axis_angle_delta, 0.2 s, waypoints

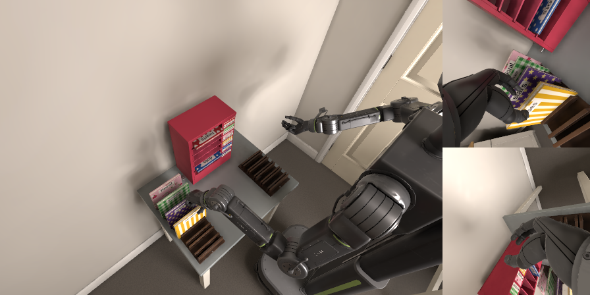R 525 -179 232, 89 42 14, 15 0 -99, 29, tips 13 18 105, 20 61 106, 5 60 105, -8 33 55, -18 32 50. L 482 415 175, 0 34 -94, -100 1 0, 39, tips 12 -14 104, 20 -66 105, 6 -65 105, -8 -33 55, -18 -33 50. Base. Camera 147 619 1076, 43 -42 -80, -67 -75 4

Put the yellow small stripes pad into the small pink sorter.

right position: 0.0 0.0 0.0; thumb: 0.0 0.0 -0.1; index: 0.0 0.0 0.0; middle: 0.0 0.0 0.0; little: 0.0 0.0 0.0
left position: 0.0 0.1 -0.7; rotation: 0.12 0.97 -0.23 0.1; gripper: 3.3; thumb: 0.0 -0.5 0.0; index: 0.0 0.5 0.0; middle: 0.0 0.5 0.0; ring: 0.0 0.0 0.0; little: 0.0 0.0 0.0
